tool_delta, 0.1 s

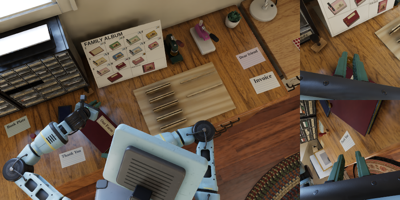R -213 1312 161, -76 63 16, 61 78 -12, 26. L -277 1311 431, 30 71 63, 90 1 -43, 14. Base. Camera 1435, 0 95 32, 100 0 0

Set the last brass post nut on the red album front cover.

R501500500500500500500 L500500501500500500486 B498505501
